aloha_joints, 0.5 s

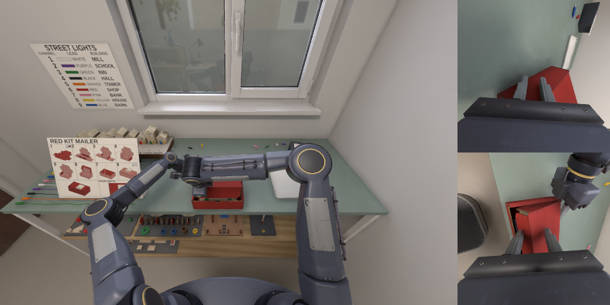R joints -14 57 52 90 -78 77 -2, 466 105 871, 41 0 -91, 91 -1 41, 44. L joints 40 81 74 66 -40 69 13, 596 107 776, -1 -82 -58, -1 -57 82, 25. Torso joints 389. Base. Head 0 40. Camera 58 1 1412, 76 0 -65, 0 -100 0
[0.703, 1.407, 1.294, 1.159, -0.705, 1.197, 0.226, 0.23, -0.247, 0.995, 0.913, 1.578, -1.366, 1.340, -0.028, 0.40, 0.389, 0.000, 0.000, 0.000, -0.001, 0.700]

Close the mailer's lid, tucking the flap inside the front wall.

[0.705, 1.406, 1.294, 1.162, -0.705, 1.193, 0.228, 0.23, -0.243, 1.020, 0.890, 1.619, -1.379, 1.304, 0.006, 0.40, 0.389, 0.000, 0.000, 0.000, -0.001, 0.700]
